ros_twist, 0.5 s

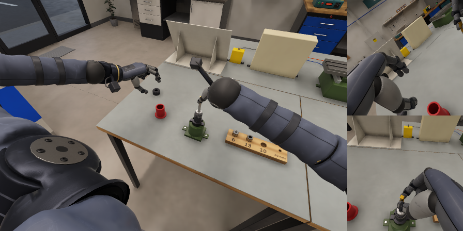R 524 245 1066, 6 53 -85, 100 -7 2, 0, tips 15 37 124, 16 57 125, 6 45 63, -10 43 56, -22 42 51. L 474 455 1063, 47 -17 -87, -84 22 -50, 53, tips 15 -13 124, 24 -80 125, 6 -81 126, -10 -40 66, -21 -39 59. Base. Camera 113 50 1453, 53 43 -73, 62 -78 0

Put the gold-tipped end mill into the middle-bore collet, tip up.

right_twist: {linear: {x: -0.001, y: 0.000, z: -0.011}, angular: {x: 0.00, y: 0.00, z: 0.00}}
right_gripper: {position: 0.000}
right_thumb: {thumb_x: 0.000, thumb_y: 0.000, thumb_z: 0.000}
right_index: {index_x: 0.000, index_y: 0.000, index_z: 0.000}
right_middle: {middle_x: 0.000, middle_y: 0.000, middle_z: 0.000}
right_ring: {ring_x: 0.000, ring_y: 0.000, ring_z: 0.000}
right_little: {little_x: 0.000, little_y: 0.000, little_z: 0.000}
left_twist: {linear: {x: 0.000, y: 0.000, z: 0.000}, angular: {x: 0.00, y: 0.00, z: 0.00}}
left_gripper: {position: 0.053}
left_thumb: {thumb_x: 0.000, thumb_y: 0.000, thumb_z: 0.000}
left_index: {index_x: 0.000, index_y: 0.000, index_z: 0.000}
left_middle: {middle_x: 0.000, middle_y: 0.000, middle_z: 0.000}
left_ring: {ring_x: 0.000, ring_y: 0.000, ring_z: 0.000}
left_little: {little_x: 0.000, little_y: 0.000, little_z: 0.000}
cmd_vel: {linear: {x: 0.000, y: 0.000}, angular: {z: 0.000}}
